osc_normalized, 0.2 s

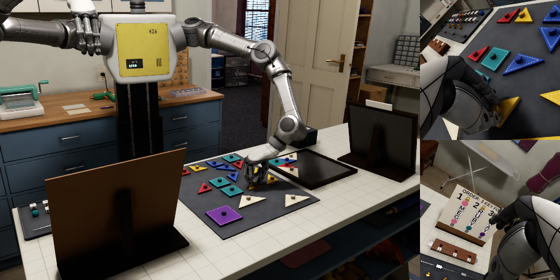R 531 -239 1318, 0 0 -100, 100 0 0, 104, tips 9 -10 133, 25 112 135, 7 113 135, -11 113 131. L 652 255 849, 0 0 -100, 26 97 0, 6, tips 16 -38 134, 26 -62 136, 7 -58 135, -11 -43 68. Base. Camera 1603 -327 1423, -86 37 -35, 39 92 0

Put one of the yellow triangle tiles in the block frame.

[0.002, 0.000, -0.001, 0.000, 0.000, 0.000, -1.00, 0.000, 0.000, 0.000, 0.000, 0.000, 0.000, 0.000, 0.000, 0.000, 0.000, 0.000, 0.000, -0.003, 0.004, 0.066, 0.000, 0.001, 0.007, 1.00, 0.000, 0.000, 0.000, 0.000, 0.007, -0.003, 0.000, 0.000, 0.000, 0.000, 0.000, -0.017, 0.000, 0.000, 0.000]
